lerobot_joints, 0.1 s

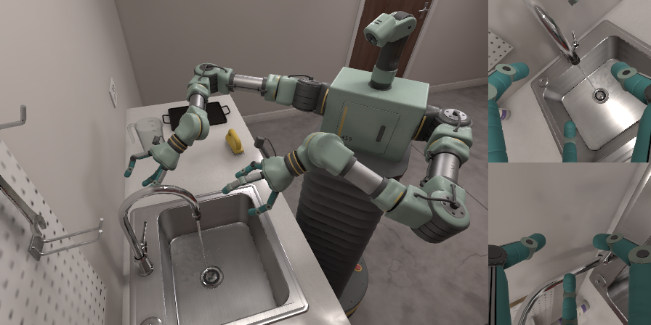R joints 109 79 -113 112 57 -74 -52, 562 -549 254, 73 -40 -55, -17 67 -72, 64, tips 0 -41 147, 34 20 147, -35 20 147. L joints 88 3 -73 100 -143 74 -70, 504 -230 322, 40 -70 -59, -86 -51 2, 107, tips 0 62 147, 53 -30 147, -53 -30 147. Torso joints 473. Camera 947 22 883, -65 -36 -67, -48 88 0
{"right_j1.pos": 109.3, "right_j2.pos": 79.4, "right_j3.pos": -112.8, "right_j4.pos": 111.7, "right_j5.pos": 57.3, "right_j6.pos": -73.9, "right_j7.pos": -52.0, "right_grip.pos": 45, "right_thumb_x.pos": 0.0, "right_thumb_y.pos": -40.8, "right_thumb_z.pos": 146.8, "right_index_x.pos": 34.4, "right_index_y.pos": 20.1, "right_index_z.pos": 146.9, "right_middle_x.pos": -34.6, "right_middle_y.pos": 19.9, "right_middle_z.pos": 146.9, "left_j1.pos": 87.8, "left_j2.pos": 2.7, "left_j3.pos": -73.2, "left_j4.pos": 99.9, "left_j5.pos": -143.2, "left_j6.pos": 74.4, "left_j7.pos": -69.7, "left_grip.pos": 75, "left_thumb_x.pos": 0.0, "left_thumb_y.pos": 62.0, "left_thumb_z.pos": 146.8, "left_index_x.pos": 53.0, "left_index_y.pos": -30.5, "left_index_z.pos": 146.6, "left_middle_x.pos": -53.2, "left_middle_y.pos": -30.4, "left_middle_z.pos": 146.9, "t1.pos": 472.7}

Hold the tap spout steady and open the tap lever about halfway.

{"right_j1.pos": 109.3, "right_j2.pos": 79.6, "right_j3.pos": -112.7, "right_j4.pos": 111.9, "right_j5.pos": 57.3, "right_j6.pos": -74.1, "right_j7.pos": -52.0, "right_grip.pos": 51, "right_thumb_x.pos": 0.0, "right_thumb_y.pos": -43.7, "right_thumb_z.pos": 146.7, "right_index_x.pos": 37.8, "right_index_y.pos": 22.5, "right_index_z.pos": 146.7, "right_middle_x.pos": -38.6, "right_middle_y.pos": 22.3, "right_middle_z.pos": 146.8, "left_j1.pos": 88.1, "left_j2.pos": 3.0, "left_j3.pos": -73.1, "left_j4.pos": 100.1, "left_j5.pos": -142.8, "left_j6.pos": 74.6, "left_j7.pos": -69.8, "left_grip.pos": 77, "left_thumb_x.pos": 0.0, "left_thumb_y.pos": 62.9, "left_thumb_z.pos": 146.7, "left_index_x.pos": 54.4, "left_index_y.pos": -31.1, "left_index_z.pos": 146.4, "left_middle_x.pos": -54.5, "left_middle_y.pos": -31.0, "left_middle_z.pos": 146.8, "t1.pos": 472.6}
